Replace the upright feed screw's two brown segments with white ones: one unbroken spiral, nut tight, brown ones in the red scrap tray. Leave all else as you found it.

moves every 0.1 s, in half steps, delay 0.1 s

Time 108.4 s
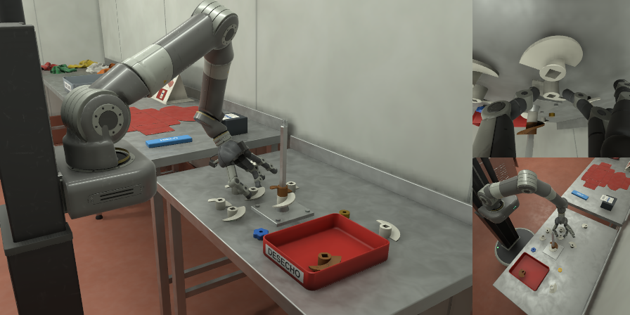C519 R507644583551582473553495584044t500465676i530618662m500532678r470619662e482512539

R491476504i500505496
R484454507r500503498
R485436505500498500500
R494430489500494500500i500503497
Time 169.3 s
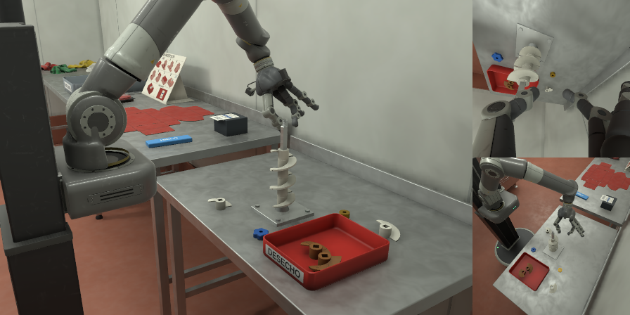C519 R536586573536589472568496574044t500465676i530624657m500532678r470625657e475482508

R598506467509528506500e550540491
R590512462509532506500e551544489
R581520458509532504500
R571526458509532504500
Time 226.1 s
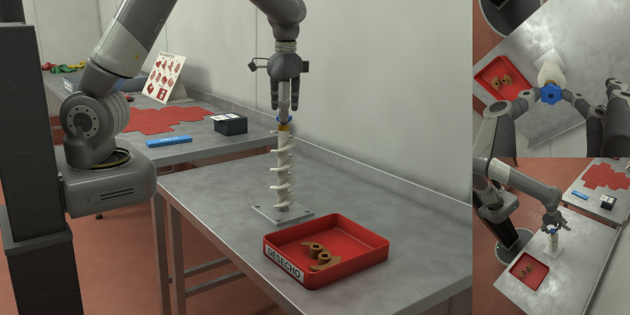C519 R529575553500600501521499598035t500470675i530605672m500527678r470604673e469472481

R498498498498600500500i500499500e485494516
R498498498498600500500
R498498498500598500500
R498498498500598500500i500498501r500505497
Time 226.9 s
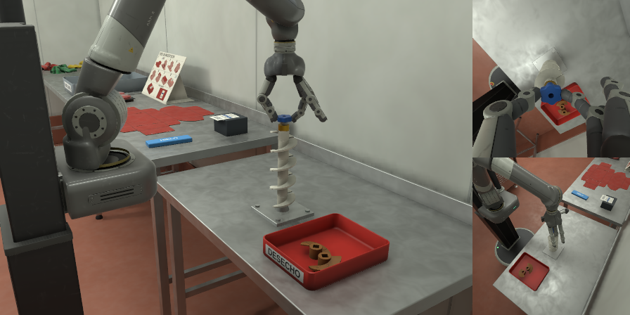C519 R529575553502600500598498480035t500470675i530599675m500528678r470607671e462469489

R496498497500598500500i500498501
R496498497500598500500
R496498497500600502500
R496498497500600502500
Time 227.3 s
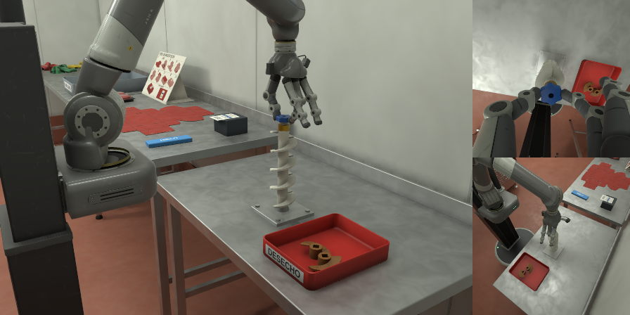C519 R529575553501600499557499418035t500470675i530597676m500527678r470608670e460468492

R496498499500600500500
R496498499500600500500
R496498499500598500500e497500508
R496498499500592500500
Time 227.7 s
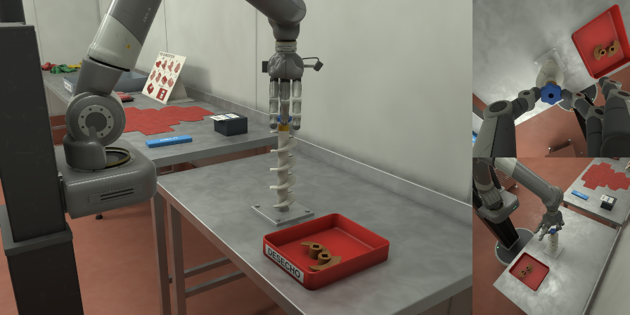C519 R529575553500600499482499402035t500469675i530597676m500527678r470608670e458468496

R496498499500556500500
R498498500500518502500
hold
hold
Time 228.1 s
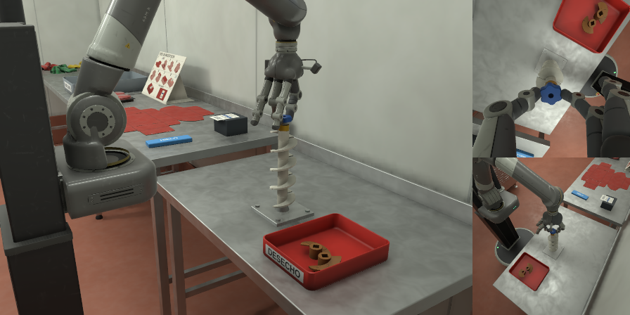C519 R529575553499600499441498419035t500470675i530597676m500527678r470608670e458468497

R496498499500494498500t500521493m500467487
R496498499500490500500t500507498m500488497
R498498500500482500500t500499500m500501500
R498498502500472500500t500498500m500502500
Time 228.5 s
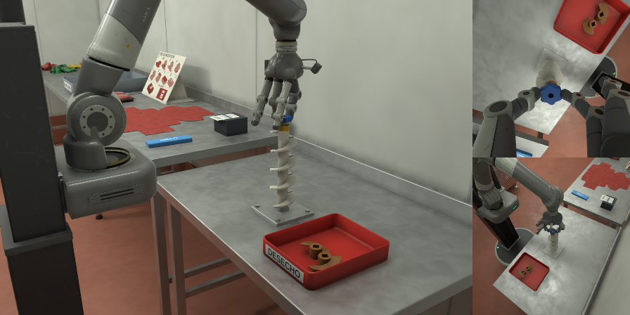C519 R529575553499600499444498417036t500469676i530597676m500527678r470608670e458468496

R498498502500456500500t500497500m500503500
R498500500500440500500t500497500m500503500
R500500498500422500500t500493500i500514492m500508500r500508494
R500500498500406500500t500495500i500517490r500507495
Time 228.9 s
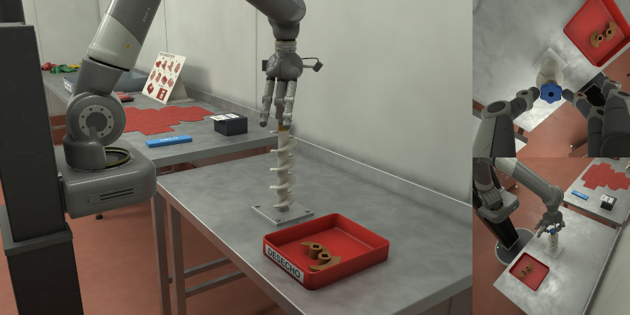C519 R529574553500600498474498404043t500465676i530597676m500531678r470608670e458468496

R500500500500402500500i500516490m500504499r500513490e511502484
R498500500500400502500t500499500i500514490r500510492
R500500498500400502500i500512490r500509492
R500500502500400500500r500506495
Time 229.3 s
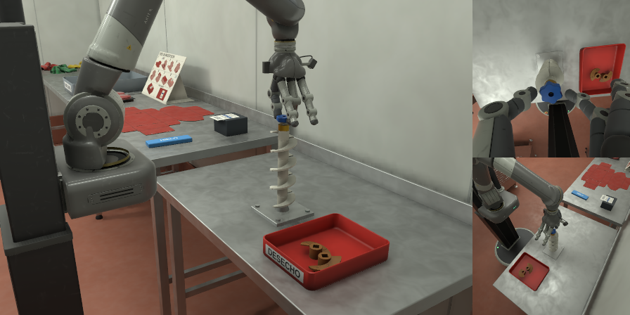C519 R529574553501600498547498412053t500461676i530615665m500537678r470619662e460468492

R500500500500400500500i500506495
R498500498500400500500
R500500500502400500500e512504480
R500500500500400502500
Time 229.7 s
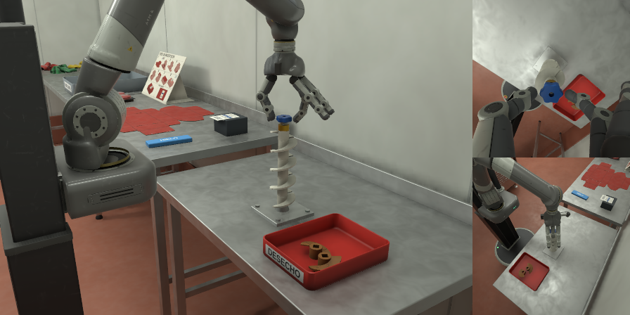C519 R529575553502600499595498470053t500461676i530625657m500537678r470624657e461469490

R500500498500402502500
R500500500500402500500
R500498500500400500500
R500500500500400500500e518508479
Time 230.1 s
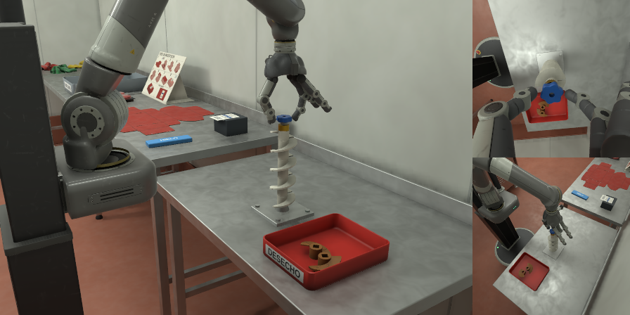C519 R529575553501600500589499546053t500461676i530625657m500537678r470624657e464470486

R500500500500400500500
R500500498500400500500
R500500500500400500500
R500500500500402502500e524514478
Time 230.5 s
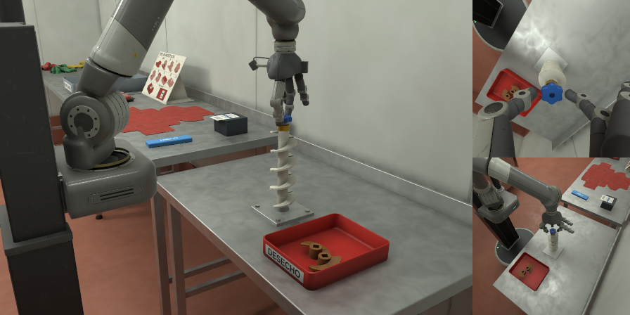C519 R529574553501600501530499595053t500461676i530625657m500537678r470624657e468471482

R502500500500402502500
R502500500500400500500
R500500500500400500500
R498500500500400500500e522518480
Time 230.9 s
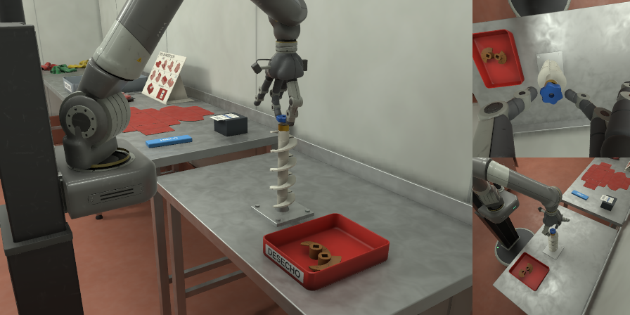C519 R529574553499600501455499589053t500461676i530625657m500537678r470624657e473474477

R500500500500400500500
R500500500500400500500
R500500502500400500500
R500500500500408500500
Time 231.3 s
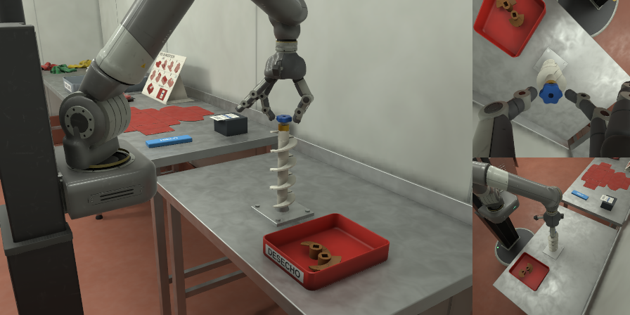C519 R529574553499600500405499532053t500461676i530625657m500537678r470624657e477478473

R500500498500444500500
R500500500
hold
hold
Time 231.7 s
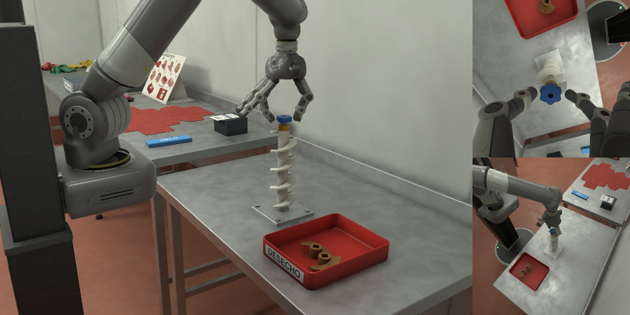C519 R529574553499600500401499487053t500461676i530625657m500537678r470624657e479480472

R500500500500504500500t500504500m500497500
R500500500500510500500t500512500m500489500e504502499
R500500500500518500500
R500500498500526500500t500512500m500489500
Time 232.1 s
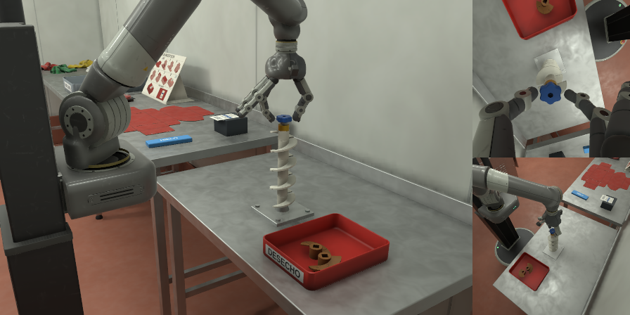C519 R529574553499600500400499491047t500464676i530625657m500534678r470624657e480480472

R498500500500542500500t500504499m500495499
R498500500500558500500t500514495i500496503m500479492r500497503
R498500500500578500500t500524490i500493506m500465484r500493506
R500500500500594500500t500527489i500492507m500461482r500492507e483488513
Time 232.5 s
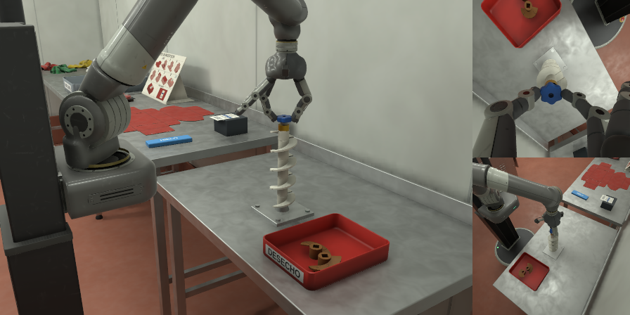C519 R529574553499600500403499523037t500468676i530624658m500529678r470624658e478478473

R500500500500600500500t500528489i500492506m500460482r500492507
R498498500500600500500i500492506r500492506
R498498500500602500500i500492506r500492506
R498498500500602500500i500492505r500493505
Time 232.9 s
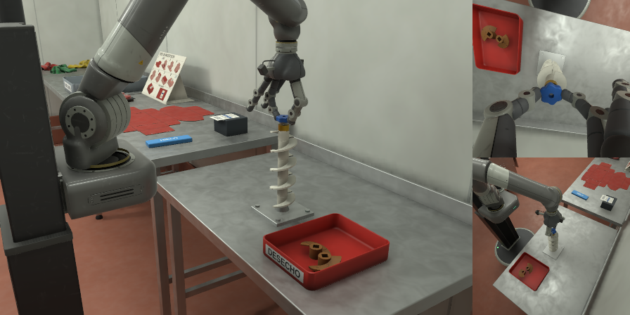C519 R529575553499600501445499583035t500470675i530614666m500528677r470615666e473475477

R500498500500600500500i500492505r500494504e483488517
R500498500500600500500i500496503r500498501
R500498498500602500500i500495503r500499501
R500498498498602500500i500496502r500498501
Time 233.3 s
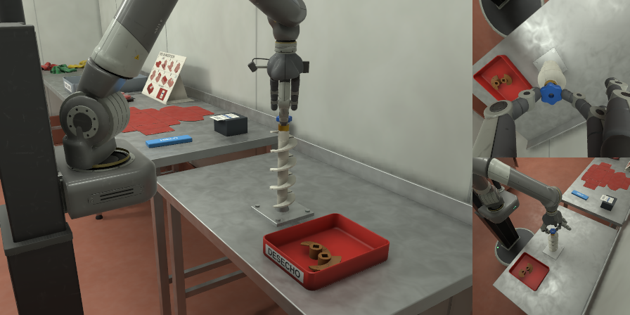C519 R529575553500600501520499598035t500470675i530606671m500528677r470607671e469472481

R498498498498602500500i500501499r500497502
R498498498500600500500e485494514
R498498498500600500500
R498498498500602500500
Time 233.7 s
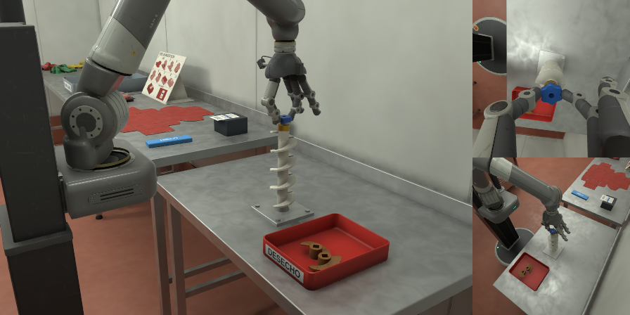C519 R529575553501600501584499555035t500470675i530601675m500528677r470605672e465470485

R498498498500602500500
R498498498500600500500
R498498498500600500500
R498498498498602502500e496498511
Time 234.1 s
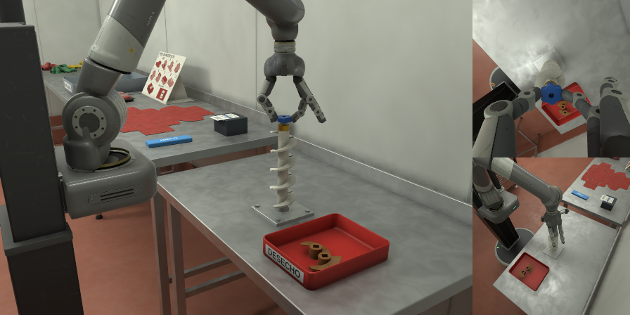C519 R529575553501600500598499479035t500470675i530603674m500528677r470605672e462469489

R498498498500602502500
R498500498500602500500
R496498497500600500500
R498498498500600500500
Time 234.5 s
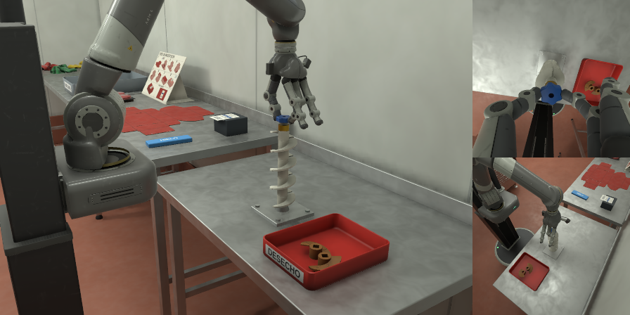C519 R529575553501600499554499416035t500470675i530603674m500528677r470605672e460469493

R498500498500602502500
R496498497500602502500e497500508
R496498497500602500500
R496500497500594500500
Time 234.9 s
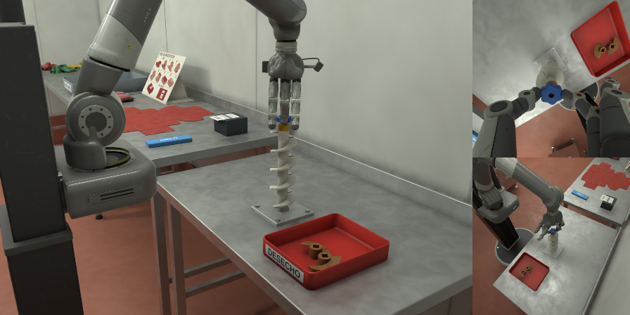C519 R529575553499600499478498402035t500470675i530603674m500528677r470605672e459468495

R496498499500556500500
R496498499500518500500
hold
hold
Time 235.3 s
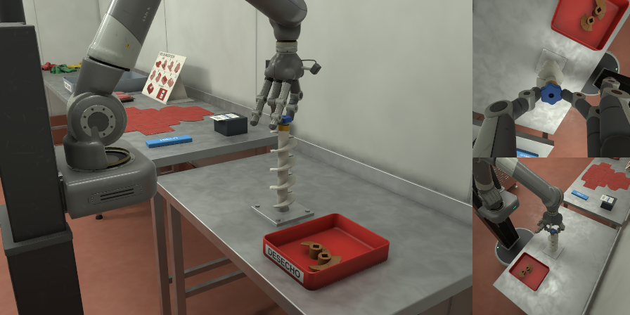C519 R529575553499600499437499422035t500470675i530603674m500528677r470605672e458468497

R498500500500500500500
hold
R498498500
hold
R500500500500500500500
hold
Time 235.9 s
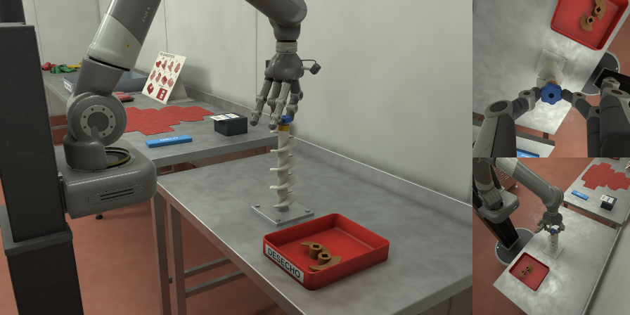C519 R529575553499600499437499423035t500470675i530603674m500528677r470605672e458468497

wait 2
R498498500500494500500t500519494i500504498m500470489
R496498499500488500500t500506499i500501499m500491498
R496498499500482500500t500499500i500500499m500501500
R496500499500474500500t500498500i500499501m500502500
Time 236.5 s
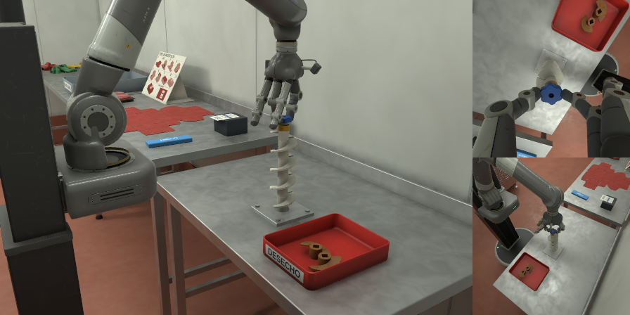C519 R529575553499600498440498420036t500469676i530604673m500528678r470605672e458468497

R498500500500458500500t500498499i500496503m500503500
R498500500500440500500t500497499i500498502m500504500r500501499
R500500500500422500500t500494499i500511493m500507500r500510493
R500500500500406502500t500494500i500510493r500511492
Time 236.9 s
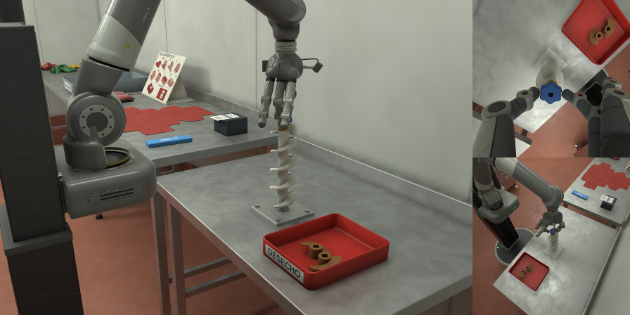C519 R529575553500600498469498405043t500466676i530602674m500532678r470605672e458468496

R500500498500400502500t500496500i500516488m500504500r500513491
R500500500502400500500i500510492m500501500r500512491e510500481
R498500500502400500500r500509492
R500500498500400500500i500508494
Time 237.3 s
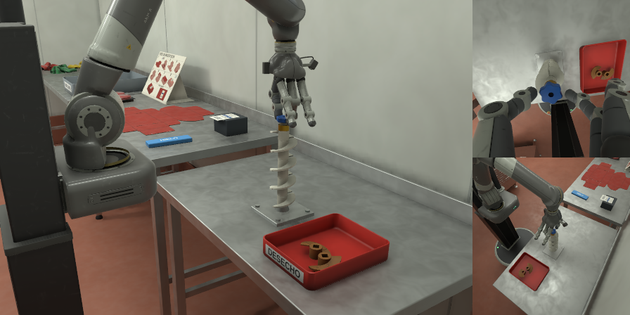C519 R529575553500600499542499409053t500461675i530611668m500537678r470619662e460468493

R500500500500400500500i500515488r500504496
R500500500500400500500i500513489r500503497
R500500498500400500500i500508493r500503497
R500498500500400500500r500503497e514506480
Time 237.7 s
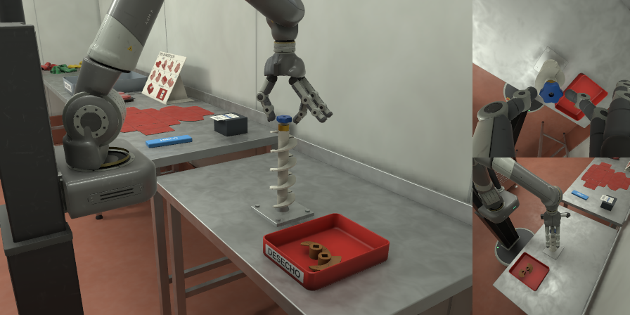C519 R529575553501600499594499466053t500461675i530622660m500537678r470620661e461469490

R500498500500400500500r500503497
R500500498500402500500r500503497
R500500500500402500500r500503497
R500500502500400502500r500504497
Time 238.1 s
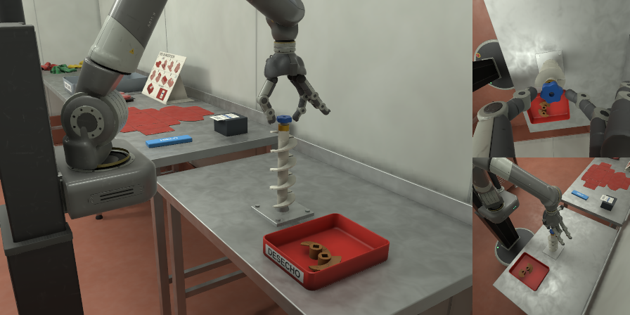C519 R529575553502600501591498542053t500461675i530623658m500537678r470617663e464470486

R500500500500400500500r500505496e520510479
R500500498500400500500
R500500498500400500500r500505496
R500500500500400500500r500505496
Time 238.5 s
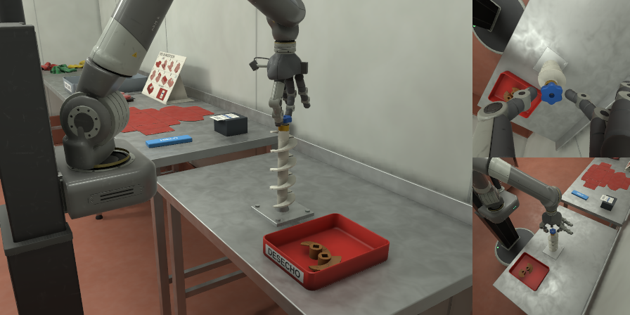C519 R529575553500600501535499594053t500461675i530623658m500537678r470620661e467471482

R500500500500400500500
R500500500500400500500e524514480
R500500500500400500500r500502498
R502500500500402500500
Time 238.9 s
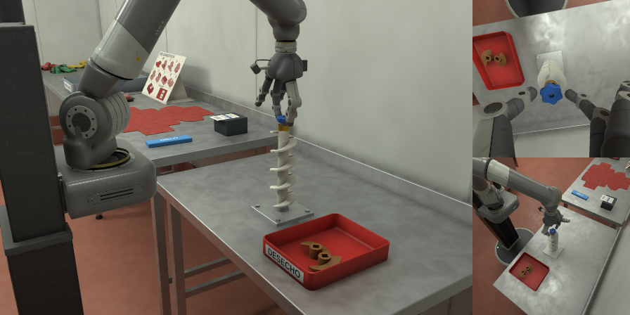C519 R529575553499600502458498591053t500461675i530623658m500537678r470623659e472474478

R500500500498402500500
R500502500498400500500e523518484
R500500502500400500500
R500500500500408500500
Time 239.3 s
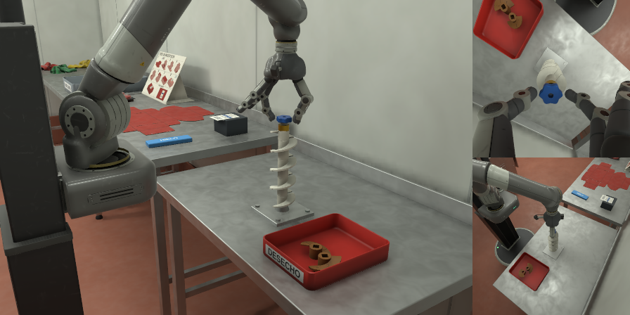C519 R529575553499600500407499536053t500461675i530623658m500537678r470623659e477477474

R500500500500444500500
R500500500500482500500
R500500500500498500500
hold
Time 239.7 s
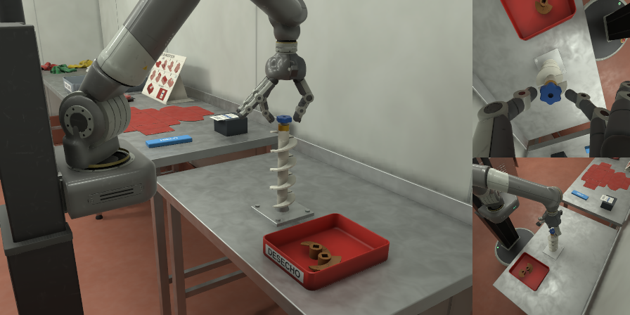C519 R529575553499600500400499491053t500461675i530623658m500537678r470623659e479479472

Rt500503500m500496500r500502498
R500500500500504500500t500511500m500488500
R500500500500510500500
R500498500500518500500t500511500m500488500
R500498500500526500500t500503499i500501499m500494498
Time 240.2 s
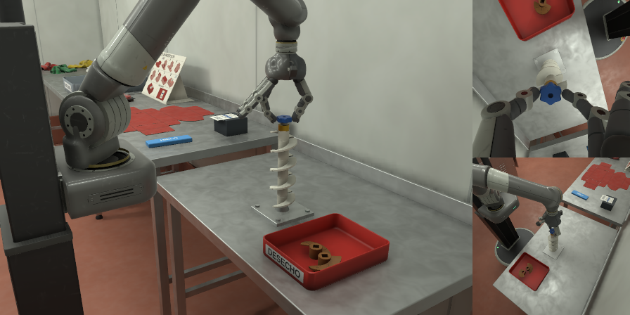C519 R529575553499600500400499495040t500467676i530623658m500529678r470622659e479479472

R498500500500542500500t500513496i500498502m500478492r500499500
R498500500500558500500t500523491i500494505m500463483r500496504e493494505
R500500500500576500500t500526490i500491507m500460481r500493506
R500500500500592500500t500528489i500491507m500459481r500493505
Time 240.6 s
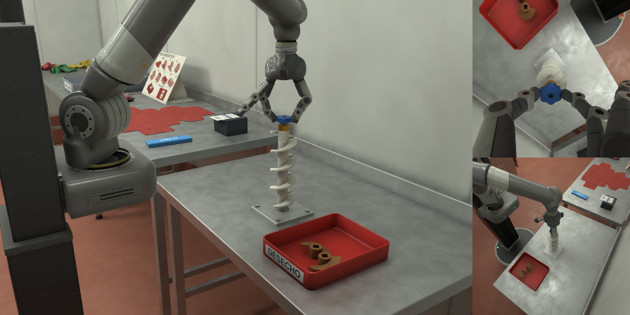C519 R529575553499600500404499527036t500468676i530621660m500527678r470618663e477478474

R500498500500598500500i500493505r500493505
R500498500500600500500t500527490i500497502r500493505
R500498498500600500500r500493505
R500498498500598500500e481488515
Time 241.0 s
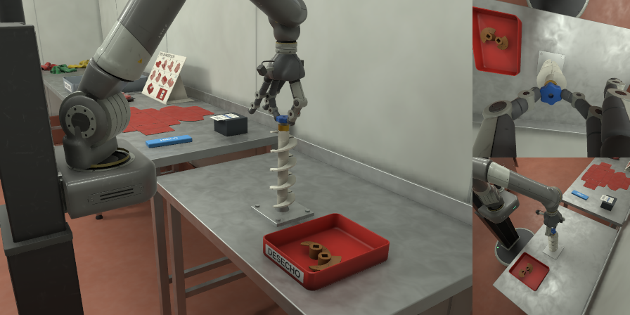C519 R529575553499600501447499585035t500469675i530607671m500527678r470611668e473474478

R498498498500598500500i500502499r500497501
R498498498500600500500r500501499
R498498498498600500500r500501499
R498498498498598500500r500496502e485492516
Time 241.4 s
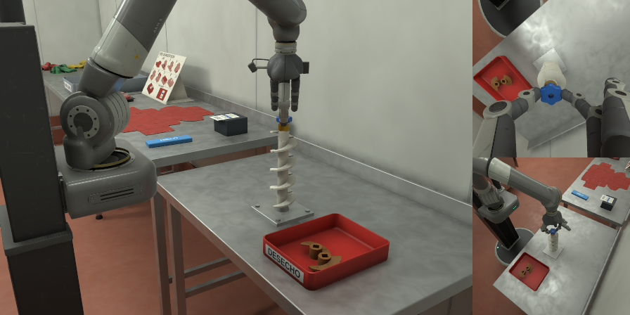C519 R529575553500600502521498598035t500470675i530607671m500528678r470605672e468472482

R498498498500598500500
R498498498500598500500
R498498498500598500500r500496502
R498498498500600500500
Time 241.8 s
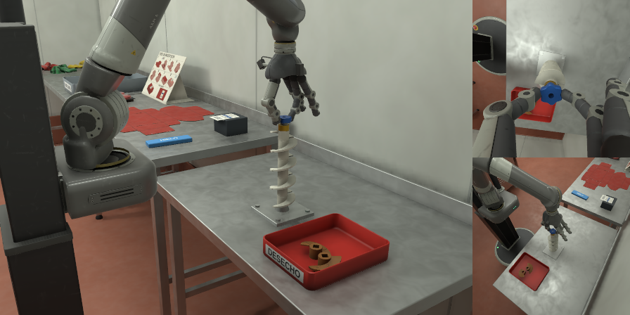C519 R529575553501600501583499555035t500470675i530608670m500528678r470602673e465470486

R498498498498600500500r500496502
R498498498498598502500
R496498497500598500500e494498509
R496498497500600500500r500498501
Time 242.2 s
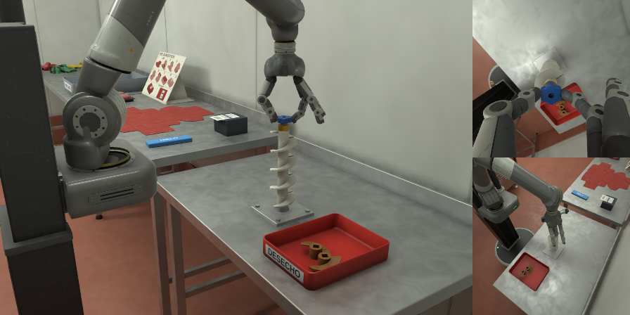C519 R529575553501600499598499482035t500470675i530608670m500528678r470598675e462469490

R496498497500600500500
R496498497500594500500
R496498497500570500500
R496498497500548502500
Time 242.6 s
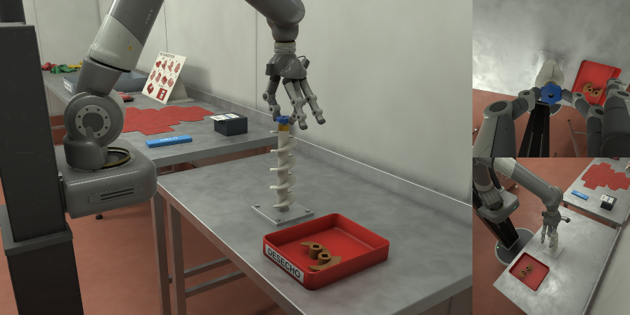C519 R529575553501600499559498419035t500470675i530608670m500528678r470597676e460468493

R496498497500538502500
R496498499500534500500
R496498499500534500500
R496498499500534500500
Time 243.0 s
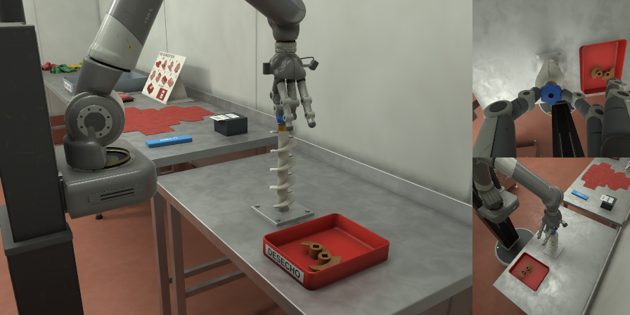C519 R529575553501600498529498404035t500470675i530608670m500528678r470597676e459468494

R496498499500536502500
R496498499500536502500
R496498499500534500500
R496498499500534500500
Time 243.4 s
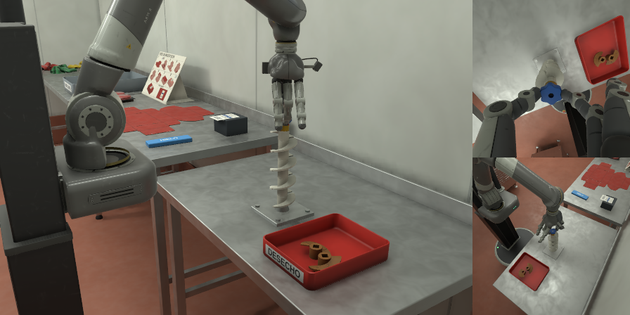C519 R529575553500600498502498400035t500470675i530608670m500528678r470597676e459468496

R496498499500536500500
R498498500502536500500
R498498500502536500500
R498498500500536500500e500500498
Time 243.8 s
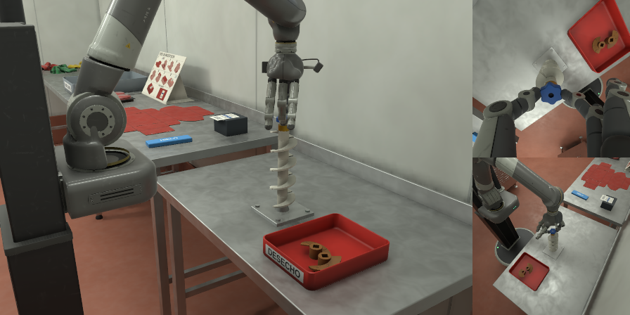C519 R529575553500600499475499403035t500470675i530608670m500527678r470597676e458468496

R498498500500536500500
R500498498500536500500
R500498498500536500500
R500498498500538500500
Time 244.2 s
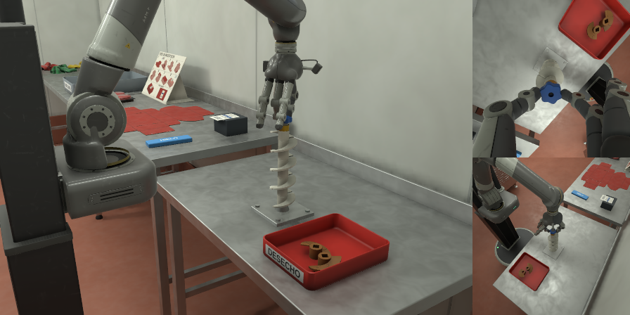C519 R529575553499600499450498413035t500470675i530608670m500527678r470597676e458468497

R498498498500538500500
R498498498500536500500
R498498498500528500500
R500498498500520500500
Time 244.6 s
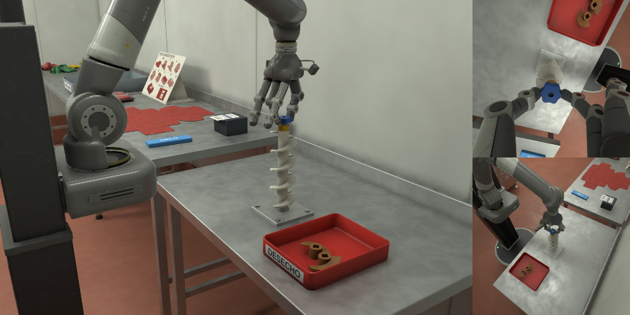C519 R529575553499600499429498429035t500469675i530608670m500527678r470597676e457468498

R498498498500516500500
R500500500500500500500
hold
hold
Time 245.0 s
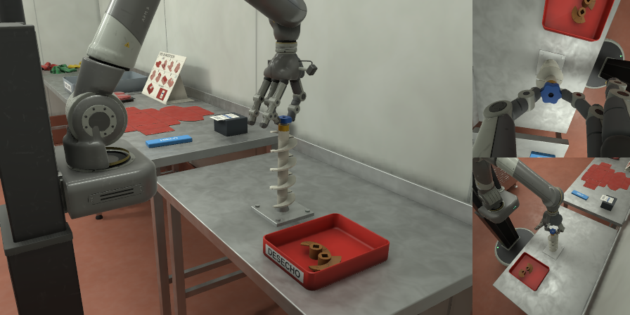C519 R529575553499600499425498434035t500469675i530608670m500527678r470597676e457468498

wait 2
Rt500525491m500461482r500499500
Rt500513496m500480493
Rt500499500m500500501r500501500
Rt500498500m500501500r500501500
Rt500497500m500502500
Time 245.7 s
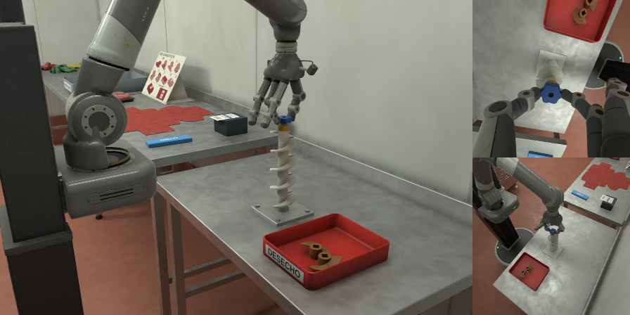C519 R529575553499600499426498433037t500469675i530608670m500528678r470596676e457468498

Rt500497500m500503500
Rt500491500i500505496m500509500r500509495
Rt500489500i500508494m500511499r500515491
Rt500493500i500513490m500508499r500520487
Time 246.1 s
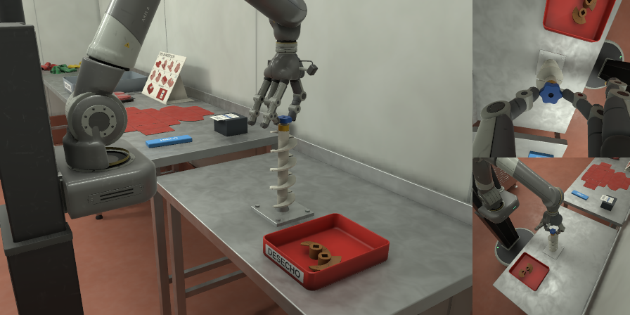C519 R529575553499600499425498434045t500464676i530608670m500532678r470598675e457468498

Ri500511491m500504500r500518487
Ri500509493r500513490
R500494500r500508493
R500484500i500503497
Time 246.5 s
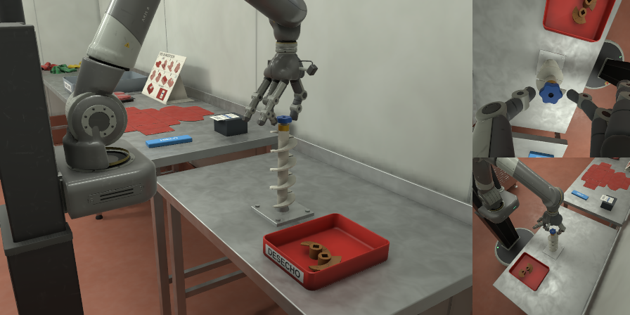C519 R529575553499600499425498434060t500458675i530621660m500541678r470620661e457468498

R498468500r500503498
R498452500i500501499
R495440495
R487432492
